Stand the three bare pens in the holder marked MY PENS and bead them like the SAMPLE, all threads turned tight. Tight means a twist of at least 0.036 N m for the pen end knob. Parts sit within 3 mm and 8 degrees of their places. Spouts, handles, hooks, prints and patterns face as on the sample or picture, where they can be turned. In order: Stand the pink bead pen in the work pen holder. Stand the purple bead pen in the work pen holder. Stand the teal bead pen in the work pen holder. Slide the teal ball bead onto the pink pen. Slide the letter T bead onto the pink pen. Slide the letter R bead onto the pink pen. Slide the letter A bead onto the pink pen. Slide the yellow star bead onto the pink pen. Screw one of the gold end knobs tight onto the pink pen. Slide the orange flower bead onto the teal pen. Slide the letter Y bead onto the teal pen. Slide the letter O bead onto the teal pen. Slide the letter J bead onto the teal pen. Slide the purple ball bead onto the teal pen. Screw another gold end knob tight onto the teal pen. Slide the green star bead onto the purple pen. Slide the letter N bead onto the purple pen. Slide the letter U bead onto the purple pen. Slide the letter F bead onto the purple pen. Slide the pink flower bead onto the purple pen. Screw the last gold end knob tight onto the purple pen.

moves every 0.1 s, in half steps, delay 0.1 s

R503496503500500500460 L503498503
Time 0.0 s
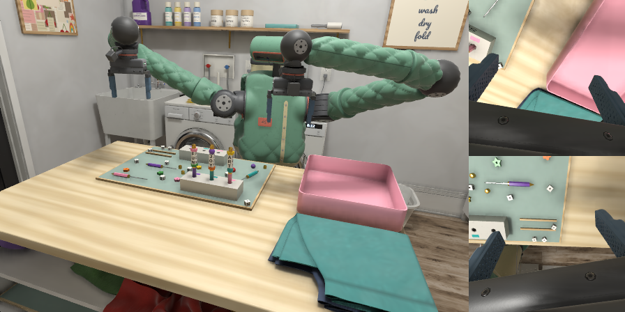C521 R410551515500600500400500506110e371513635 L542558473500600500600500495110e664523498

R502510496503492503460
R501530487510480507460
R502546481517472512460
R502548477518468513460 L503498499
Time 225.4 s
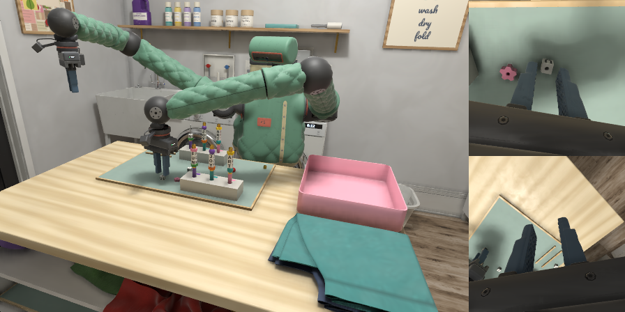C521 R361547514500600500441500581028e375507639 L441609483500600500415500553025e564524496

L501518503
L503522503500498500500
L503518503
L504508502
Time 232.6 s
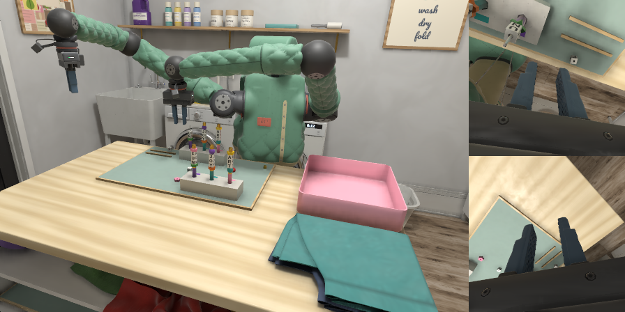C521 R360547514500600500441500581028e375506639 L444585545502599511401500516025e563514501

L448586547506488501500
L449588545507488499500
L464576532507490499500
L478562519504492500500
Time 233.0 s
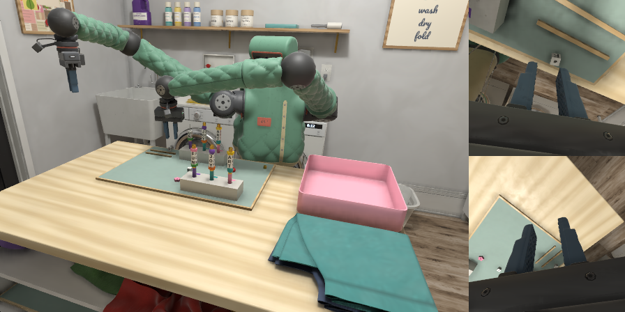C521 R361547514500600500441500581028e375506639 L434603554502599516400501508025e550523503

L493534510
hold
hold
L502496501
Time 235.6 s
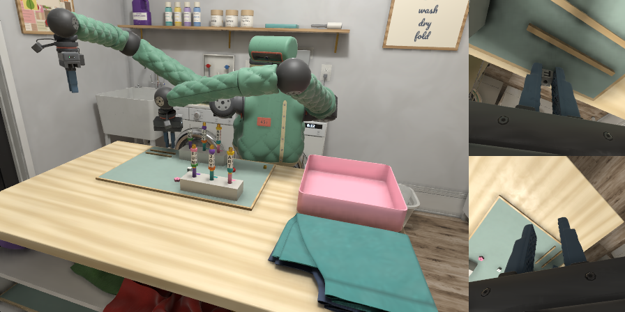C521 R361547514500600500441500581028e375506639 L435606552501599517400500506014e552524501

L550400461501514498500
L553398460501514498500
L550400461500514500500
L553400460500516500500
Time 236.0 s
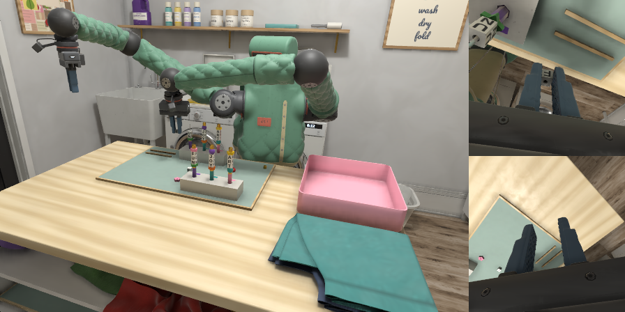C521 R361547514500600500441500581028e375506639 L445586544503599517401500516014e565517499

L556404457500520500500
L556418457500522500500
L546462466500518500500
L532506477501514498500
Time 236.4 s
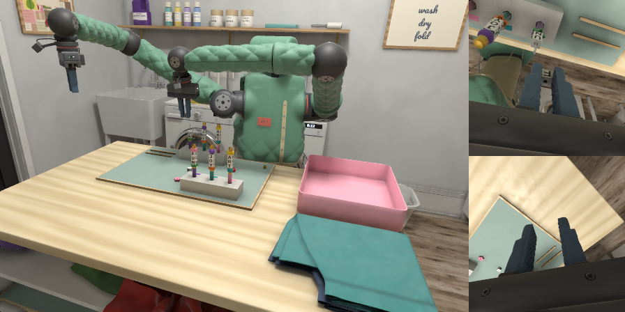C521 R361547514500600500441500581028e375506639 L456571535504599517404499529014e577513496

L516522489
hold
hold
hold
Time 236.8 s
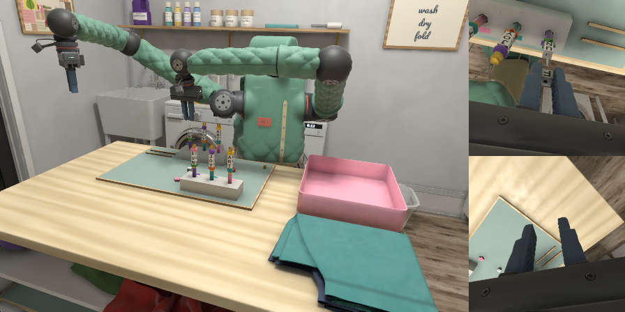C521 R361547514500600500441500581028e375506639 L458574533506598517405500532014e578515495

hold
hold
hold
L503498503
hold
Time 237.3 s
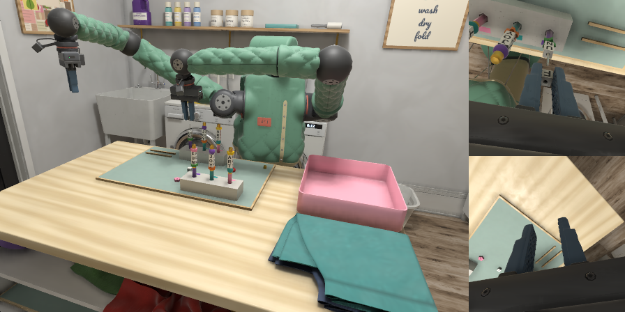C521 R361547514500600500441500581028e375506639 L458574533506598517405500532014e578515495

hold
hold
L502508501497500501500
L500520500
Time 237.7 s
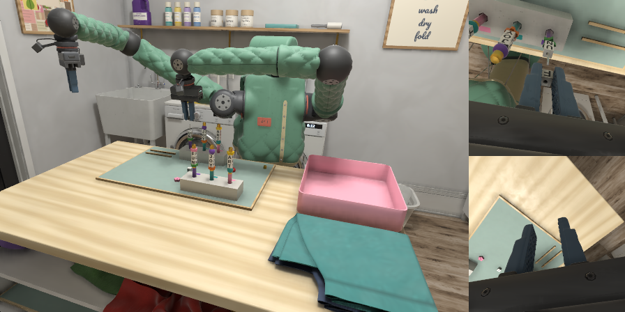C521 R361547514500600500441500581028e375506639 L458574533506599516405500532014e578515495

L502522501497500501500
L502520501
L504522502
L504528502e487530490
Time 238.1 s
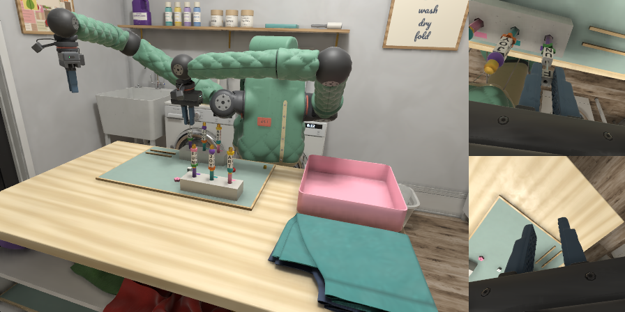C521 R361547514500600500441500581028e375506639 L458580533505599515405500532014e577517494

L502528501
L502524501
L502512501
L504502502
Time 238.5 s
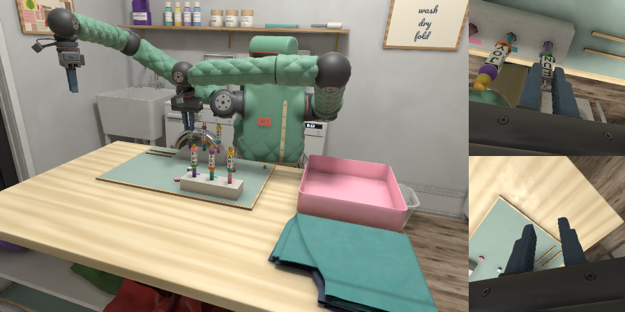C521 R361547514500600500441500581028e375506639 L458585533505599515405500532014e577521493

hold
hold
L502498501500500500519
hold
hold
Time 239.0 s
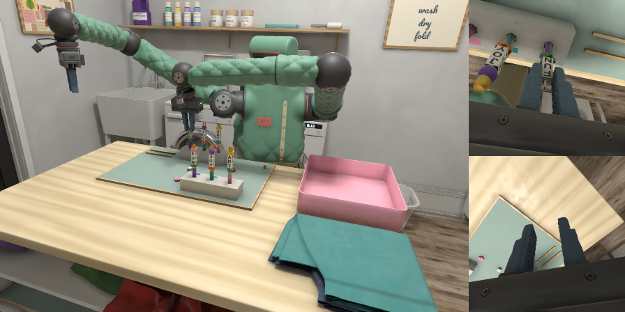C521 R361547514500600500441500581028e375506639 L458585533505599515405500532021e577521493

hold
L503494503
L503480503499504502500
L503466499499510502500
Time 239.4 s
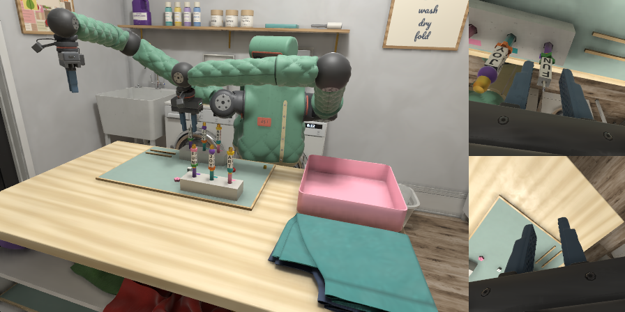C521 R361547514500600500441500581028e375506639 L458584533505599515405500532033e577520493

L501458483499520502500
L500460465497530503500
L500480456496534505500
L498500455496532505500
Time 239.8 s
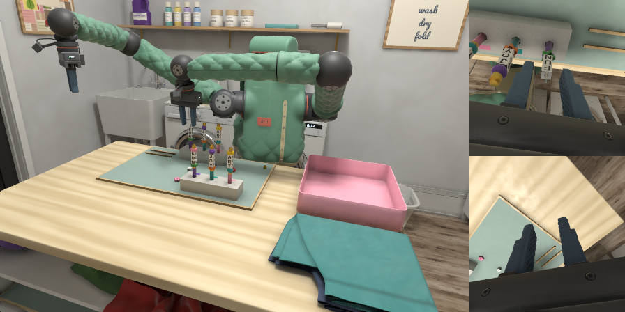C521 R361547514500600500441500581028e375506639 L458577528506599513412499547033e578520493

L499514458498532504500
L499516462497534503500
L500522461496536505500
L498526455496538505500
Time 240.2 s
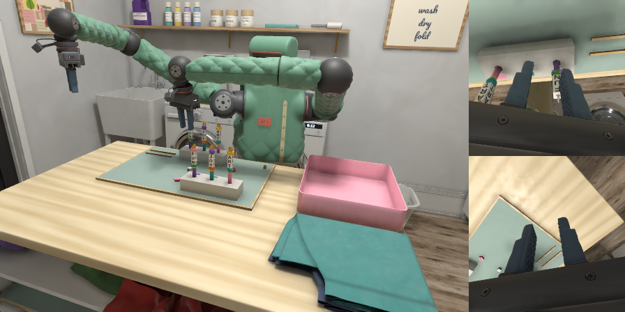C521 R361547514500600500441500581028e375506639 L457580519506599510426498567033e578526490

L498536445496538505500
L496544439496536505500
L497548433496536505500
L497548433496536505500
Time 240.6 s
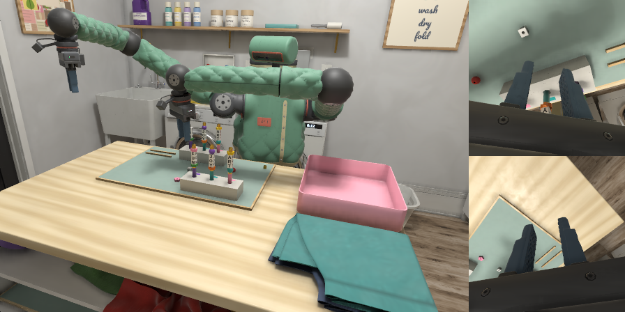C521 R361547514500600500441500581028e375506639 L456589507505600506446498584033e579534487

L498550431496538505500
L497550433496538505500
L497548433496538505500
L497548433496536505500
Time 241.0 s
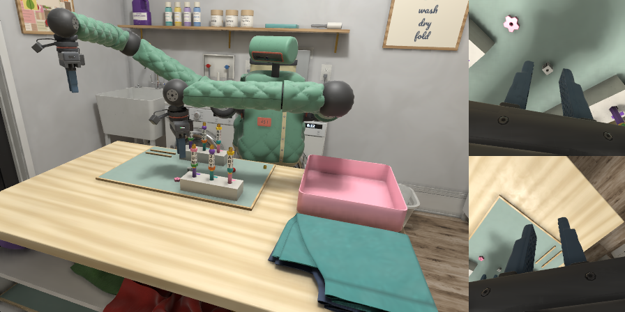C521 R361547514500600500441500581028e375506640 L455599493503600503470498595033e580543484

L498542440498532505500
L498534451498526505500
L499518473497516503500
hold
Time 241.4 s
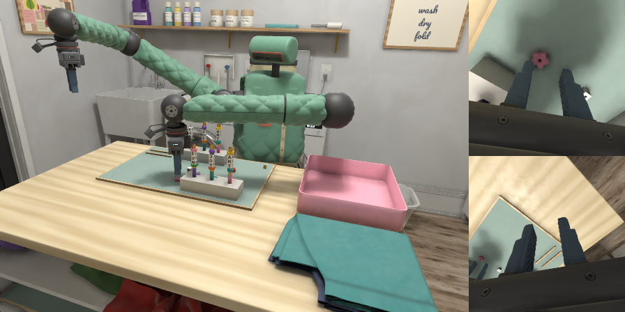C521 R361547514500600500441500581028e375506640 L454608481500600501491499600033e581549483

L501496503
hold
L502498501
L502510501500498500500
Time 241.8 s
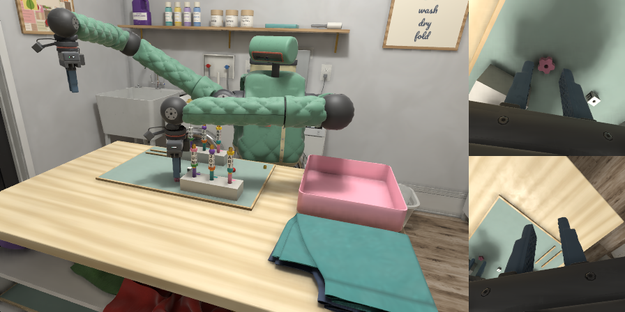C521 R361547514500600500441500581028e375506640 L454608481500600500492500600033e581549483

L502520501500496500500
L503522503
L503518503
hold
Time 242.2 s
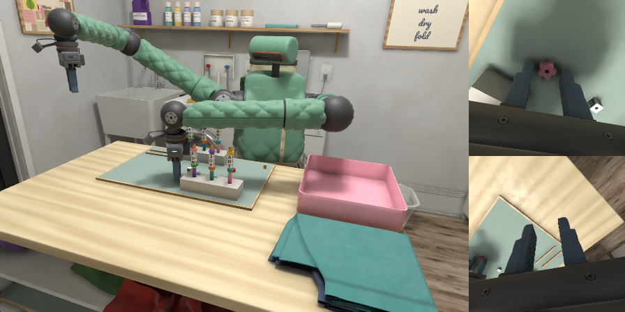C521 R361547514500600500441500581028e375506640 L454613481500600500491500600033e580552482

hold
L502496501
hold
L502498501500498500483
hold
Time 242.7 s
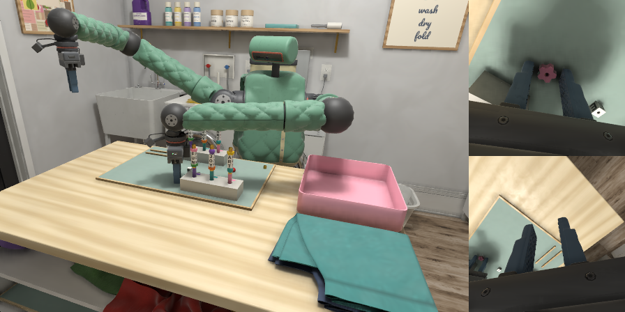C521 R361547514500600500441500581028e375506640 L454614481500600500490500600033e580552482

hold
hold
L501494503
L503480503
L503460508
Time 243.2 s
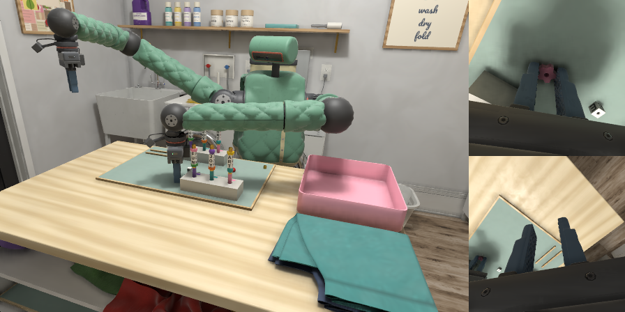C521 R361547514500600500441500581028e375506640 L454613481500600500490500599021e580551483

L507440529
L509430552
L512428571500498500500
L512432580502496501500
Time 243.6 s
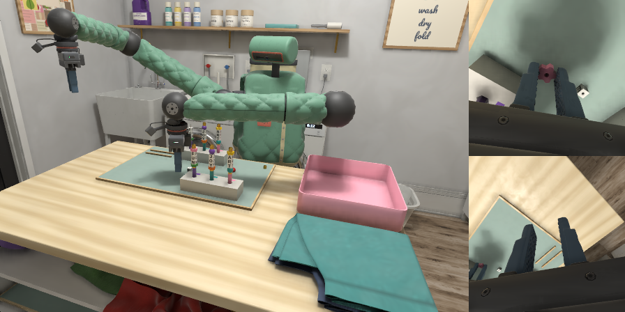C521 R361547514500600500441500581028e375506640 L455602488500600500490500599021e582544484

L513434584502496501500
L512438586500496500500
L512440586500496500500
L515440590
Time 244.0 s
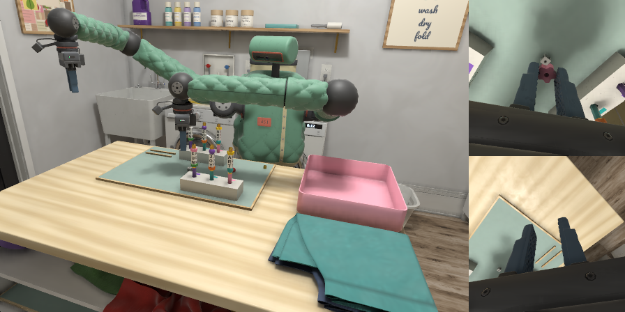C521 R361547514500600500441500581028e375506639 L457589505500600500487500599021e582536486

L515440588500496500500
L513442589
L513446589500496500500
L513456584
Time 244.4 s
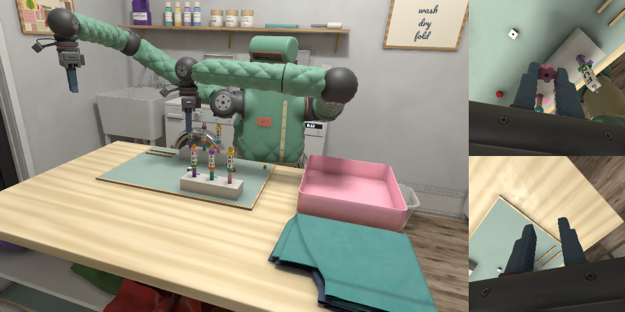C521 R361547514500600500441500581028e375506639 L459578522500600499484501599021e581527489

L511474568
L509492548503498499500
L506500525
hold
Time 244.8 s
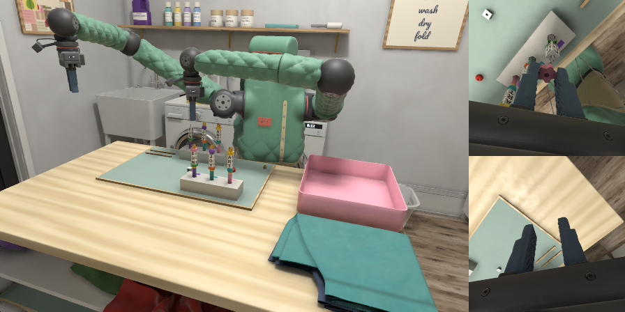C521 R361547514500600500441500581028e375506639 L461574534500600500483500598021e579524490

hold
hold
hold
hold
L493510501
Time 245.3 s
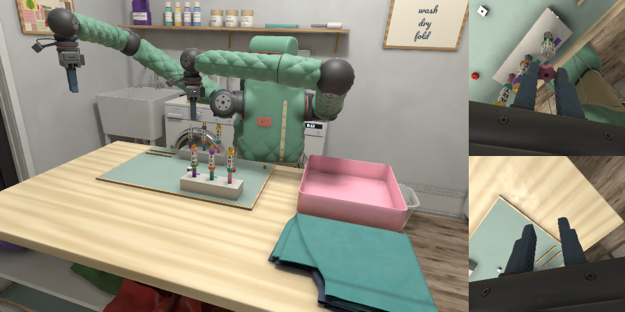C521 R361547514500600500441500581028e375506639 L461574535500600500483500598021e579524490

L486522498
L487524499
L496520500
L500518500
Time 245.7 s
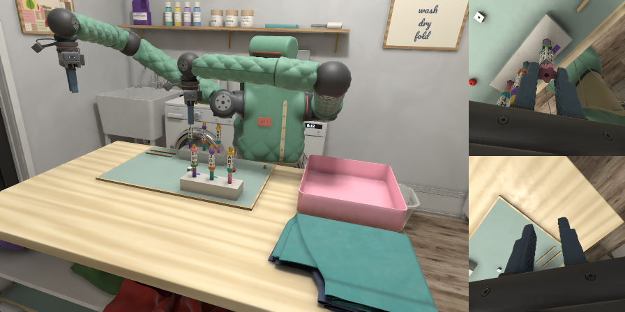C521 R361547514500600500441500581028e375506639 L459579534500600500483500598021e577527490

L500518500
L500510500
hold
L501498503
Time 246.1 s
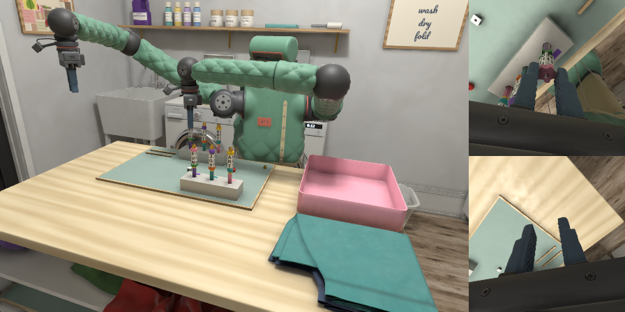C521 R361547514500600500441500581028e375506639 L458581534500600500483500598021e577528490

hold
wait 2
L502498501500500500510
L502498501500500500509
hold
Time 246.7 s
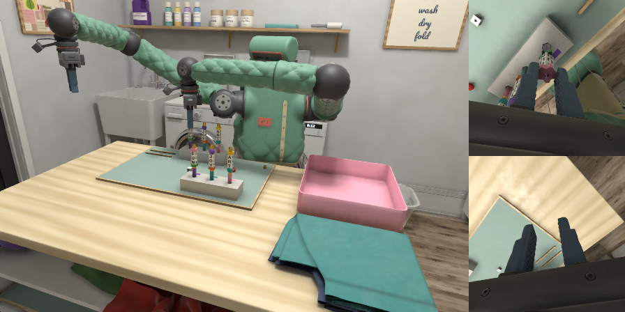C521 R361547514500600500441500581028e375506639 L458581534500600500483500598022e576528490

hold
L503482503
L504458502
L516432498
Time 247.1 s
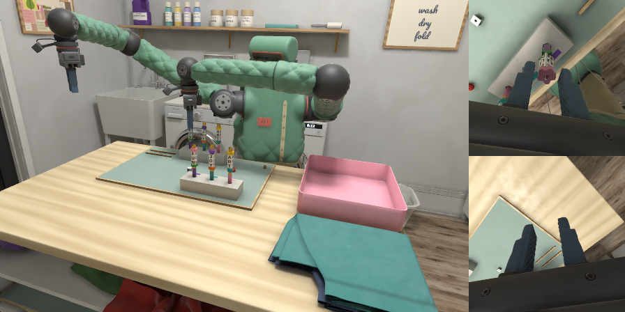C521 R361547514500600500441500581028e375506639 L458580534500600500483500598030e577527490

L536416492
L565424483
L591454477
L607490471500498500500
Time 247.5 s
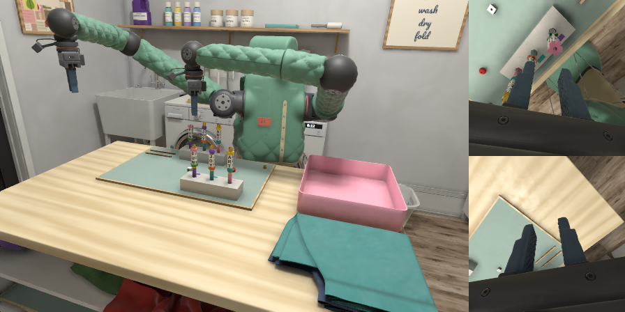C521 R361547514500600500441500581028e375506639 L467565532500600500482500598030e589521490

L611516468e601518479
L610532470
L609536472
L604538474
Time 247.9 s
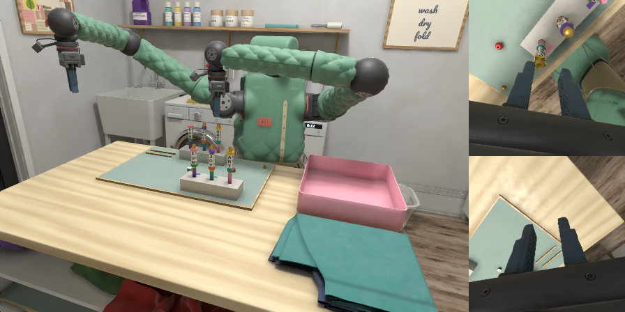C521 R361547514500600500441500581028e375507639 L489569525499600500482500598030e612526486

L604538472
L607542471
L605546470
L597554473
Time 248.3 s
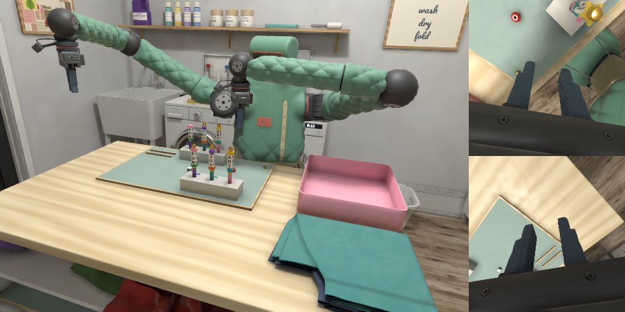C521 R361547514500600500441500581028e375507639 L511578519500600500482500598030e635534485

L588564476498498499500
L574578481e575554505
L559592485e560560503
L543594491e542562499
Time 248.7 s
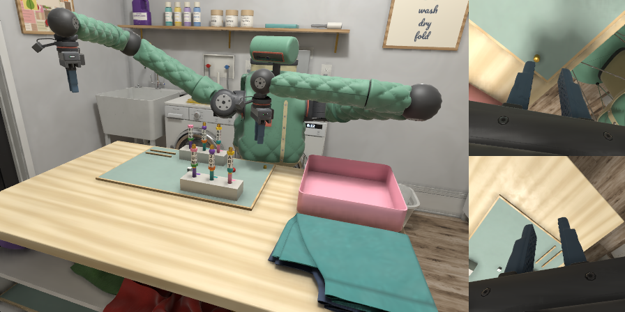C521 R361547514500600500441500581028e375507639 L527593514500600500481500598030e652545486

L524584495e518556495
L512558499500500500500
L504526502
hold
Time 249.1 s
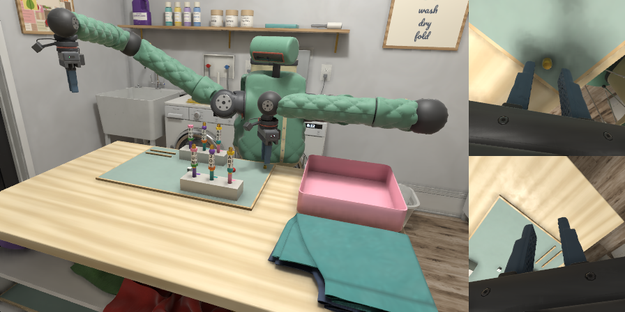C521 R361547514500600500441500581028e375507639 L532608512500600500481500598030e655553486

L501496503
hold
L502504501
L502514501
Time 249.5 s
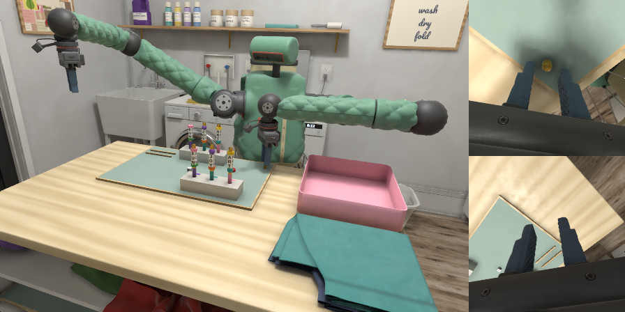C521 R361547514500600500441500581028e375507639 L532608512500600500481500598030e655553486

L501522503
L501520503
L503514503
hold
